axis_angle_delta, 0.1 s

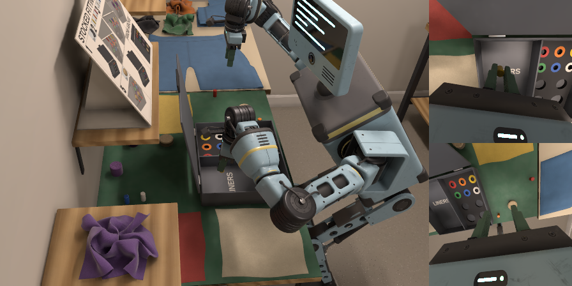R 451 -233 280, 8 0 -100, -1 -100 0, 45. L 517 152 123, 21 -5 -98, -24 -97 -1, 15. Base. Camera 678 1140 1126, -10 -73 -67, -99 10 3

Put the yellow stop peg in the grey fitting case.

right position: 0.4 -3.4 -2.7; rotation: -0.01 -1.00 0.00 1.4
left position: -0.4 -5.3 0.0; rotation: 0.00 0.00 1.00 4.5; gripper: 1.1
base: 0.0 0.0 0.0
